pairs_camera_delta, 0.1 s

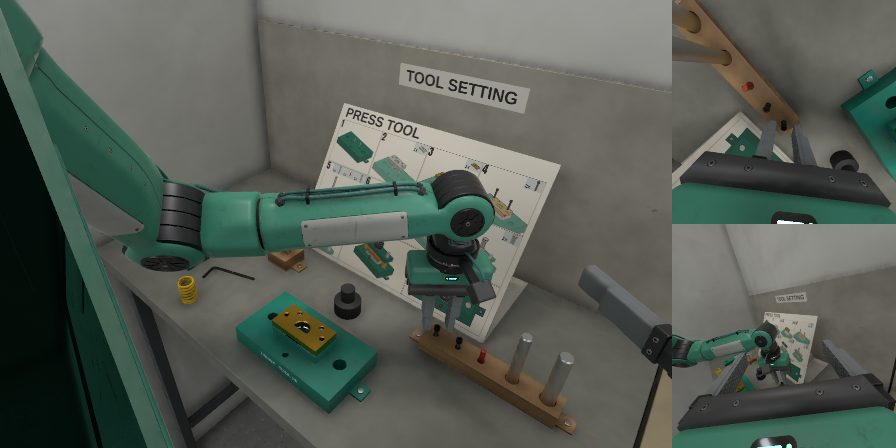R 268 44 361, -20 -49 85, 98 -6 19, 110. L 157 148 666, 0 83 57, -100 -1 2, 24. Base. Camera 555, 0 -83 -56

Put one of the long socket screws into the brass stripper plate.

R: position x=+0 y=+0 z=+0 | L: position x=+0 y=+7 z=+4 rotation rx=+0.2 ry=+0.3 rz=-0.3 | base forward=+0 left=+0 turn_left=+0.0
